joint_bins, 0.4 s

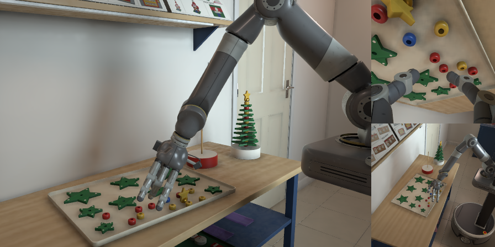R joints -32 38 10 113 -16 2 -88, 516 421 72, 30 36 -88, -77 64 0, 48, tips 0 -37 176, 30 124 157, 0 34 178, -30 124 157. Torso joints 729. Base. Camera -318 916 482, 78 -59 -20, -60 -80 -1

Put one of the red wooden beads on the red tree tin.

122 137 123 125 130 120 132 62 128 132 128 128 128 128 128 124 128 128 128 128 128 128 128 128
